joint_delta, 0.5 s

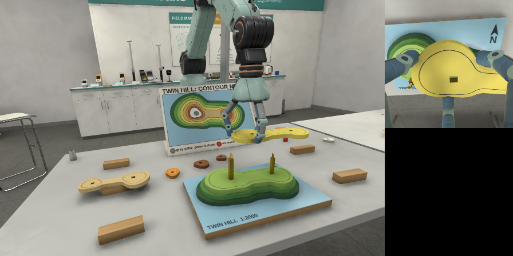R joints 2 43 83 0 50 -58, 583 -21 958, 1 -1 -100, 56 83 0, 80, tips 0 -51 146, 41 22 146, -41 23 146. Torso joints 322. Base. Camera 1024 -304 1128, -92 25 -28, 28 96 -5

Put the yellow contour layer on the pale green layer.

R534525451509524461485t500533492i458477481m543475480 B500500500
